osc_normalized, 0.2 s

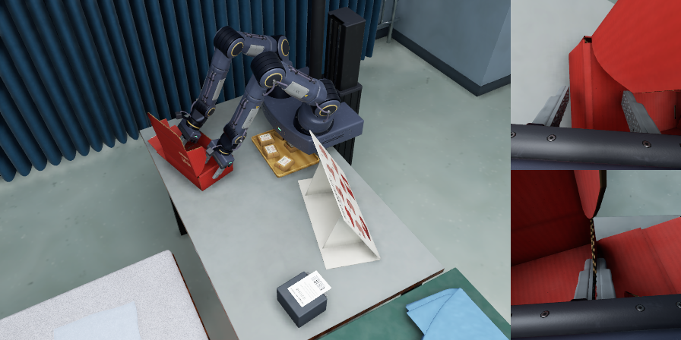R 582 -98 824, 69 5 -72, 7 -100 1, 2. L 509 108 851, 46 -24 -85, 16 -92 35, 66. Base. Camera 828 1350 2132, -27 -64 -72, -90 43 -6

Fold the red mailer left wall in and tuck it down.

[-0.005, 0.000, 0.004, 0.000, 0.000, 0.000, 1.00, 0.005, 0.003, -0.075, 0.151, -0.047, 0.017, 0.52, 0.000, 0.000, 0.000]
